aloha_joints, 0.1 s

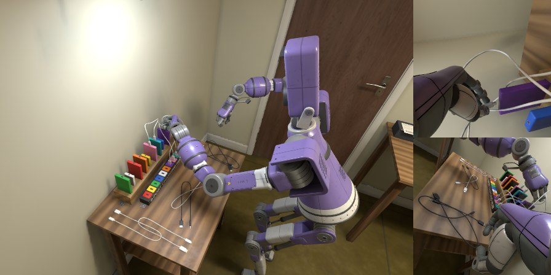R joints 95 74 -77 102 112 -54 -54, 465 -269 120, 2 3 -100, 34 94 3, 12, tips 17 28 107, 17 67 107, 6 43 74, -10 40 66. L joints 79 10 -41 72 53 -37 -83, 726 -38 186, 88 -8 -47, 4 100 -9, 1, tips 15 -40 124, 24 -56 125, 6 -56 125, -10 -43 56. Torso joints 399. Base. Camera 182 872 1049, 24 -71 -66, -92 -38 8
[1.386, 0.183, -0.713, 1.253, 0.921, -0.641, -1.442, 0.01, 0.015, -0.040, 0.124, 0.024, -0.056, 0.125, 0.006, -0.056, 0.125, -0.010, -0.043, 0.056, 1.651, 1.297, -1.349, 1.788, 1.959, -0.947, -0.950, 0.13, 0.017, 0.028, 0.107, 0.017, 0.067, 0.107, 0.006, 0.043, 0.074, -0.010, 0.040, 0.066, 0.399, 0.000, 0.000, 0.000]

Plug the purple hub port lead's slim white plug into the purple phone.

[1.378, 0.183, -0.716, 1.245, 0.927, -0.629, -1.454, 0.00, 0.018, -0.062, 0.114, 0.022, -0.045, 0.120, 0.005, -0.044, 0.119, -0.010, -0.042, 0.056, 1.651, 1.297, -1.349, 1.788, 1.959, -0.947, -0.950, 0.13, 0.017, 0.028, 0.107, 0.017, 0.067, 0.107, 0.006, 0.043, 0.074, -0.010, 0.040, 0.066, 0.399, 0.000, 0.000, 0.000]
